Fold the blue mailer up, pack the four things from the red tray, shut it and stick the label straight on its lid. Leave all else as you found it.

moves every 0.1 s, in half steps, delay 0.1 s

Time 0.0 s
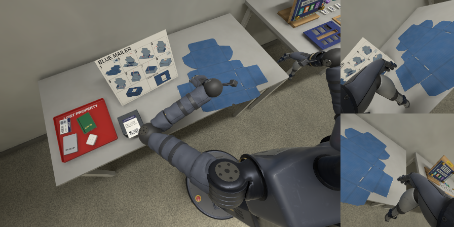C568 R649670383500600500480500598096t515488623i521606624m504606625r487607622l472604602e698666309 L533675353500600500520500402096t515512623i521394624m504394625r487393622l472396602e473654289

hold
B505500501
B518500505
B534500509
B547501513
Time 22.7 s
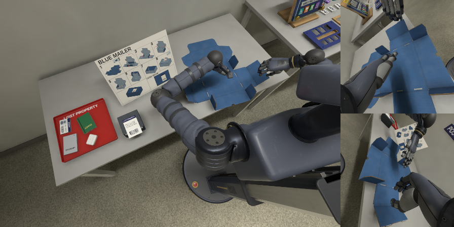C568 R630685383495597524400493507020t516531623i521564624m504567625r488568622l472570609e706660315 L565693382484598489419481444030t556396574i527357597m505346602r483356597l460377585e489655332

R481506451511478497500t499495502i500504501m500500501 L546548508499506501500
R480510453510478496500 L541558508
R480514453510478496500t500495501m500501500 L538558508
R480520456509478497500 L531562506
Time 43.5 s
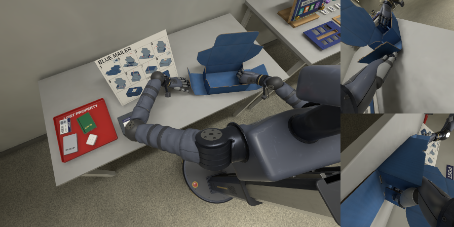C568 R609708403498551586401510492000t517539624i523552626m504550625r488548621l472548609e688682309 L505714375504600502407504464027t556396574i527358598m504350607r483355598l460376584e458657294

L539462515506510483500i500498498m501493491
L546466519506516483500m502495494
L553474524505518482500m502496495
L560480525503520483500m502497495
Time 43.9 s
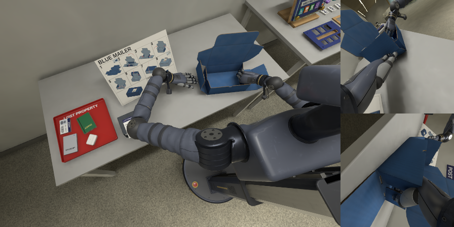C568 R609708403498552585401511492000t516539624i522552626m504550625r488548621l472548609e688682309 L515708378517598505405518473029t556396574i527356596m504348604r483355598l460376584e461659298

L555486522503518486500m502497495
L514494512502512496500e509498519
Rt499528487i497480491 L463504499500504506500m501496493e490486498
L434512491500498508500m501496493e481484483
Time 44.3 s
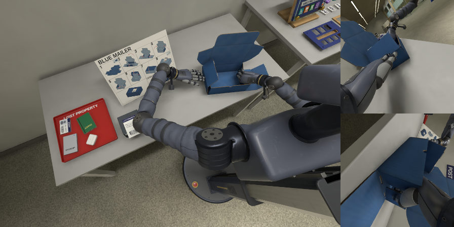C568 R609708403498552585401510491000t516540624i522552626m504550625r488548621l472548609e689682309 L518706381521598504404521482029t556396574i527356596m505349605r483355598l460376584e463659303

L431510489498496507500m501496492
L444482490497496508500
L460454496498498510500m499499497
L479462498m499501502
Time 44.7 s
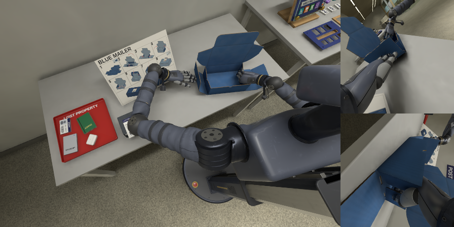C568 R609708403498552585401511492000t516539624i522552626m504550625r488548621l472548609e689682309 L506703379515599504403515479031t556396574i527356596m506345598r483355598l460376584e459655299

Lm499500502
L499500501m499502503
hold
L501500501499500501500
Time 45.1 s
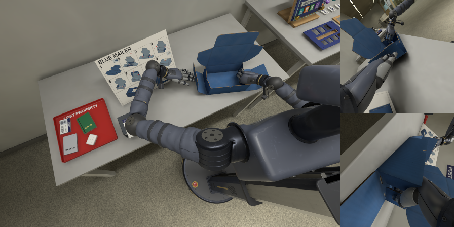C568 R609708403498552585401511492000t516539624i522552626m504550625r488548621l472548609e688682309 L505701379514599504403514479030t556396574i527356596m504347602r483355598l460376584e459654299

L501502501
Lt501500500i500501501
Lt514512507i498507508m500503504r500501501
Lt522539524i496519517m500515513r501507507l501502502
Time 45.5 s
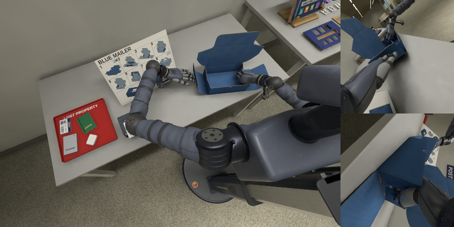C568 R609708403498552585401511492000t516539624i522552626m504550625r488548621l472548609e688682309 L505701379513599503403514479031t560399576i527358599m504348603r483356598l460376584e459654299

Lt508568541i495527522m500528518r503519516l504507509
Lt470586542i496526517m500532516r504524517l508514514
Lt441579525m500530510r503524514l509515514
Rt498528486i497480490r500500501 Lt454548508i499511505r502516508l506509508
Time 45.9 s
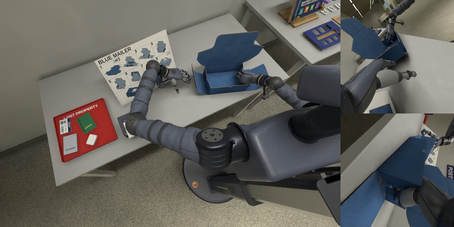C568 R609708403498552585401511492000t516539624i522552626m504550625r488548621l472548609e688682309 L505701379513599503403514479086t544489626i521391623m504384624r487381617l468389597e459654299

Lt473523497r501512505l503504503
Lt490508497l502504503
Rr501496498 L514496503500504494500t494494500i500506501m500507500r500510501l502506504
L555482505503512477500t497484501i500512501m500513500r500513500l502509505
